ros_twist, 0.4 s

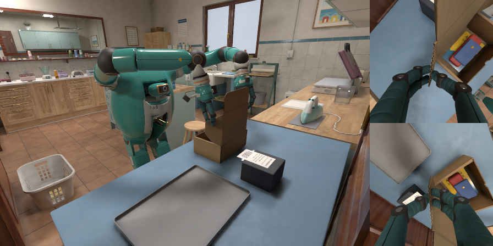R 594 -77 191, 23 14 -96, -82 57 -11, 0, tips 0 -8 145, 12 6 146, -12 7 146. L 575 205 190, 32 -17 -93, -73 -68 -12, 0, tips 0 6 145, 12 -6 146, -12 -8 147. Base. Camera 1014 -604 447, -69 63 -36, 68 73 -2

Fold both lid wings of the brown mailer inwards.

right_twist: {linear: {x: -0.022, y: 0.021, z: 0.001}, angular: {x: 0.00, y: 0.00, z: -0.70}}
right_gripper: {position: 0.000}
right_thumb: {thumb_x: 0.000, thumb_y: 0.000, thumb_z: 0.000}
right_index: {index_x: 0.000, index_y: 0.000, index_z: 0.000}
right_middle: {middle_x: 0.000, middle_y: 0.000, middle_z: 0.000}
left_twist: {linear: {x: -0.022, y: -0.028, z: -0.001}, angular: {x: 0.01, y: 0.00, z: 0.70}}
left_gripper: {position: 0.000}
left_thumb: {thumb_x: 0.000, thumb_y: 0.000, thumb_z: 0.000}
left_index: {index_x: 0.000, index_y: 0.000, index_z: 0.000}
left_middle: {middle_x: 0.000, middle_y: 0.000, middle_z: 0.000}
cmd_vel: {linear: {x: 0.000, y: 0.000}, angular: {z: 0.000}}
